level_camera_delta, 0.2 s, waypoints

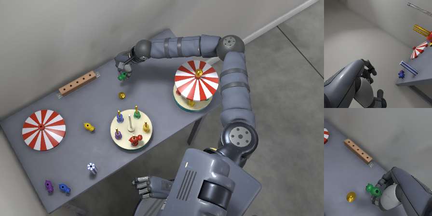R -104 1331 648, 0 95 -30, -73 21 65, 10, tips 15 28 124, 15 62 125, 6 45 63, -10 42 57, -22 42 51. L -36 1286 171, -79 60 -15, 62 75 -24, 25, tips 16 -19 107, 17 -75 107, 6 -43 74, -10 -40 66, -21 -39 59. Base. Camera 2216, 4 94 35, 100 -4 0

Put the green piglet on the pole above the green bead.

R507483479500519500490t502515496i502485495m500500500r500500500l501499501 L500500500500500500499t500499500i500500500m500500499r500500500l500500500 B500500500
